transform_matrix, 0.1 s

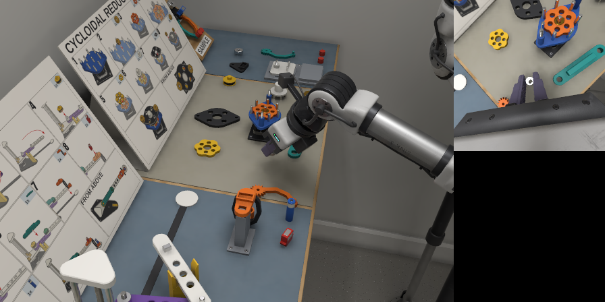R 563 212 49, 48 -28 -84, -49 -87 1, 15. Camera 399 1013 697, 24 -74 -63, -95 -32 2
matrix: 0.731 -0.490 0.475 0.563 -0.404 -0.872 -0.277 0.212 0.550 0.010 -0.835 0.049; gripper: 0.015

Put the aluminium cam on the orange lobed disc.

matrix: 0.826 -0.179 0.535 0.569 -0.148 -0.984 -0.102 0.208 0.544 0.005 -0.839 0.097; gripper: 0.000
